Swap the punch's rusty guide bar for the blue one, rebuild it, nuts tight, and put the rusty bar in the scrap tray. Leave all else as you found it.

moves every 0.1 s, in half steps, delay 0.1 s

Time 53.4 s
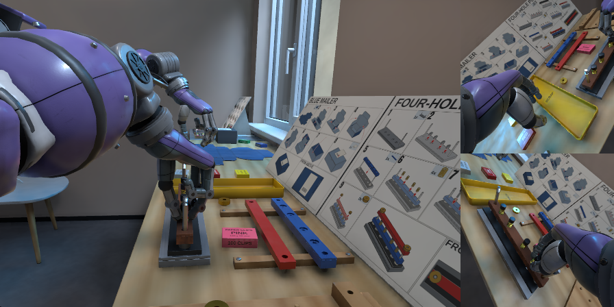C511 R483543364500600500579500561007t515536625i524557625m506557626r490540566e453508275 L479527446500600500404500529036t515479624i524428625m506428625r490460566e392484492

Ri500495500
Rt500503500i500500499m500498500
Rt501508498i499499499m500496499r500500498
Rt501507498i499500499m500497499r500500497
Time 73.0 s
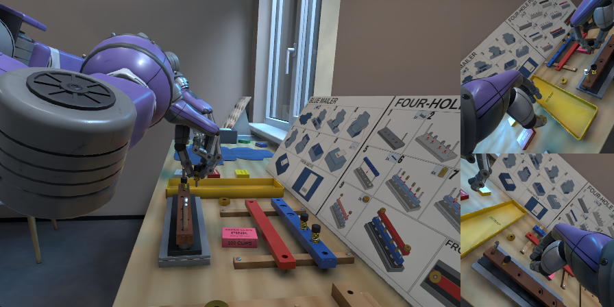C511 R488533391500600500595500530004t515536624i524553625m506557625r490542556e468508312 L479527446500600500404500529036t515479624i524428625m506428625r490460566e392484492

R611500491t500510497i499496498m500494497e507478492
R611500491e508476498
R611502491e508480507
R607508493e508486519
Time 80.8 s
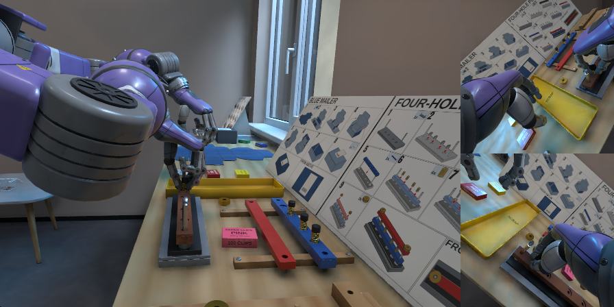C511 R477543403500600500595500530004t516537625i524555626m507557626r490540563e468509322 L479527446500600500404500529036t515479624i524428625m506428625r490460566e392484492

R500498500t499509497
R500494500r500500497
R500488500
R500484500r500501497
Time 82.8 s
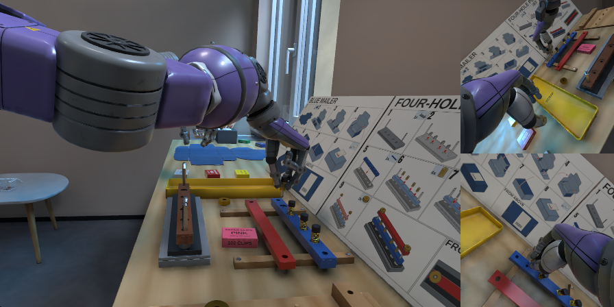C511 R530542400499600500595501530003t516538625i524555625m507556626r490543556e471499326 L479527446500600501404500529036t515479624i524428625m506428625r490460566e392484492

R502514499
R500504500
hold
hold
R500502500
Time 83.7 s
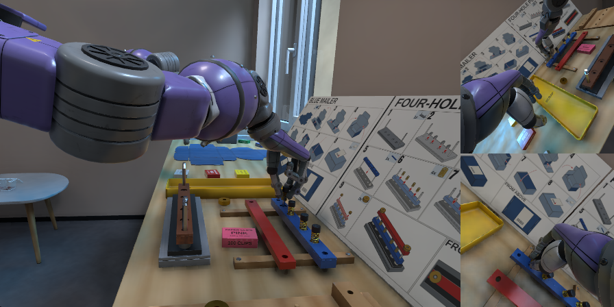C511 R531546400500600500595500530003t516538625i524555625m507556626r490543556e471501326 L479527446500600500404500529036t515479624i524428625m506428625r490460566e392484492

R498518501
R498512501
hold
hold
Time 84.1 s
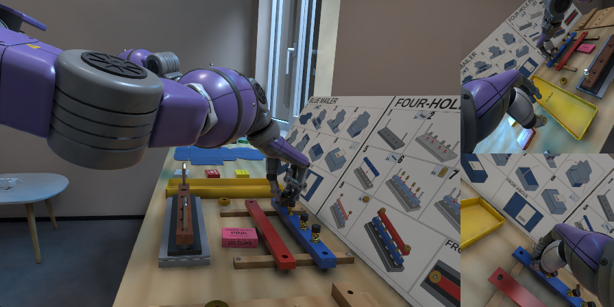C511 R530549400500600500595500530003t516538625i524554625m507556626r490543556e470502326 L479527446500600500404500529036t515479624i524428625m506428625r490460566e392484492

Rt499506498i499498499m499496498
Rt501500500i500500501m500499500
Rt500499500i500501500m500501500
Rt500499500i500502500m501502500
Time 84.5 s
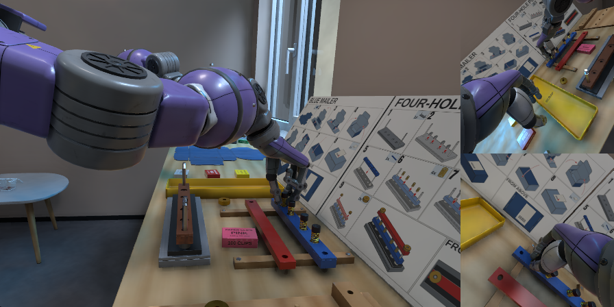C511 R530549400500600500595500530005t516536625i524555626m506557626r490543556e470502326 L479527446500600500404500529036t515479624i524428625m506428625r490460566e392484492

Rt500498500i500502500m500503500
Rt500498500i500503500m500503500
Rt500493500i500508500m500508500r500498504
Rt499494499i500507500m500506499r500499505
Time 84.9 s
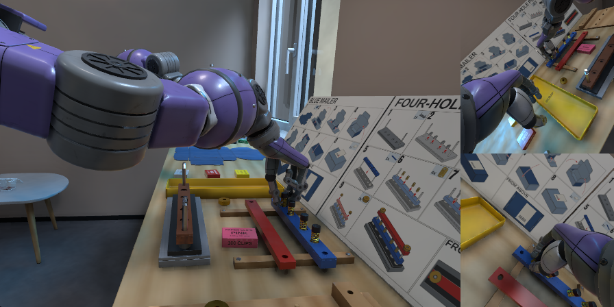C511 R530549400500600500595500530010t516534625i524558625m507560626r490543556e470502326 L479527446500600500404500529036t515479624i524428625m506428625r490460566e392484492

Rr500499505
Rr500499505
Rr500499505
Rm500499500r500499504
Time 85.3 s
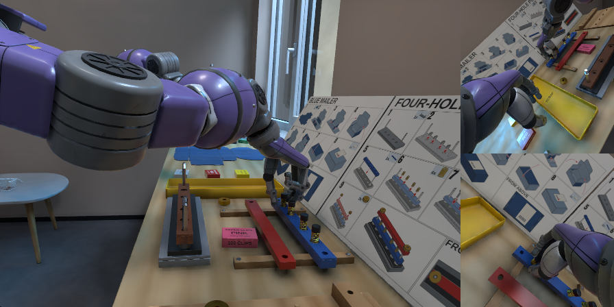C511 R530549400500600500595500530021t515528624i524564625m507565625r490541563e470502326 L479527446500600500404500529036t515479624i524428625m506428625r490460566e392484492

R500496500 L499500494
R500488500 L500500479500496500500
R502472499 L501500456500490500500
R502452499t500501500 L502500427500486500500e552510486
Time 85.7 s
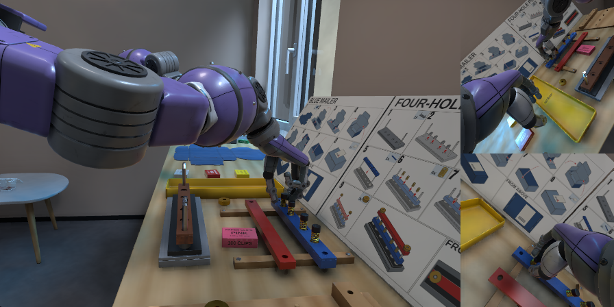C511 R530546400500600500595500530021t515528624i524564625m507565625r490540566e470501326 L479527441500600500403500526036t515479624i524428625m506428625r490460566e395485491

R499434494 L501502404500482500500e571512480
R493418483e511458474 L501502391500478500500
R482424462500498500500e509466454 L502500385500476500500
R473442437500496500500e502482427 L502498381500476500500
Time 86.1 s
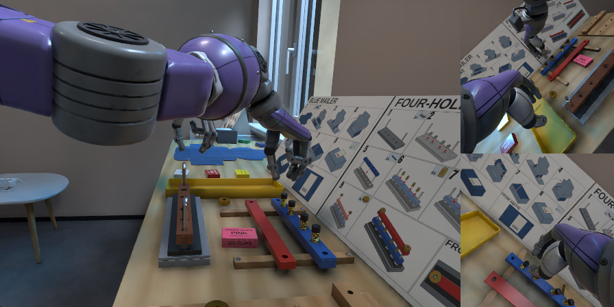C511 R530532397500600500595500530020t515529624i524564625m507565625r490540566e472496324 L479527423500600500401500513036t515479624i524428625m506428625r490460566e407488488

R465472417500494500500e492500409 L501502384500476500500
R459490406e483504396 L502502385500476500500
R456500401499494503500e474510396 L502510390500478500500
R454504397499494503500e465508392 L501524395500478500500
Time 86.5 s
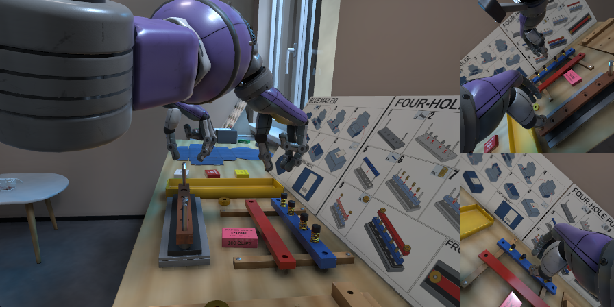C511 R522527380501600500594499533020t515529624i524564625m507565625r490540566e471494305 L480528398500600500400500496036t515479624i524428625m506428625r490460566e431492472

R454502397501494502500 L501540418500482500500
R454502397499494503500 L499556448500490500500
R455502399499494503500 L499552478500496500500
R456502401499494503500 L499532494
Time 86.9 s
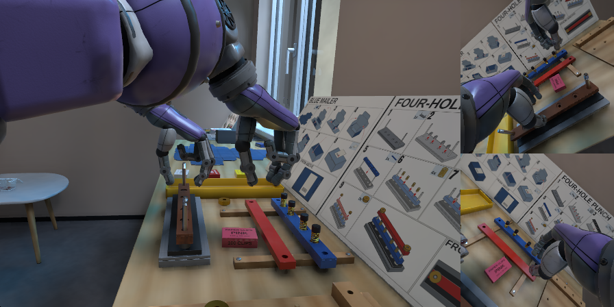C511 R513527358501600500593499538020t515529624i524564625m507565625r490540566e463495283 L480537383499600500401499485036t515479624i524428625m506428625r490460566e444498454

R455502399498494501500 L499514498
R454502397500494500500
R457502403501494502500
R459502411
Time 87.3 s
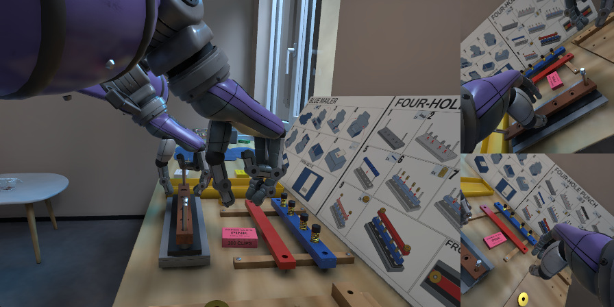C511 R503527334501600500591499542020t515529624i524564625m507565625r490540566e443491259 L480540383500600500401500485036t515479624i524428625m506428625r490460566e444501453

R468500428499496503500
R479500452
R490500473500498500500
hold
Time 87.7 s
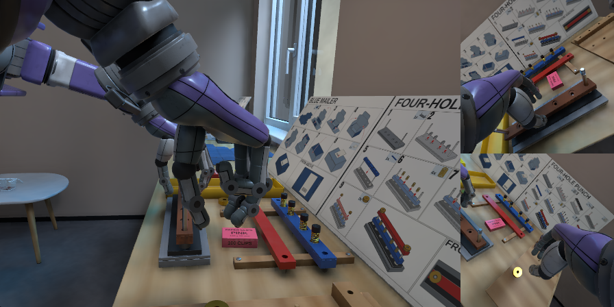C511 R498527323500600500590500544020t515529624i524564625m507564625r490540566e433487252 L480540383500600500401500485036t515479624i524428625m506428625r490460566e444501453

hold
hold
L500510500
L500520500
L501528502
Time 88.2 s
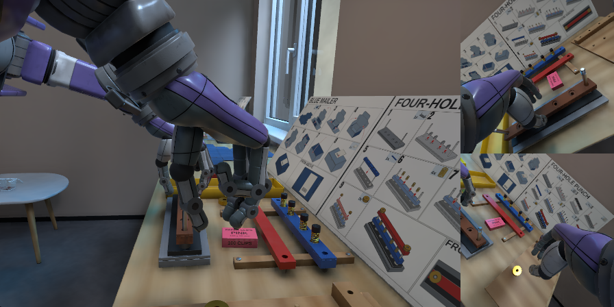C511 R498527323500600500590499544020t515529624i524564625m507565625r490540566e432487251 L480541383500600500401500485036t515479624i524428625m506428625r490460566e443502453

L501530502
L501528502
L500520500
L498512501
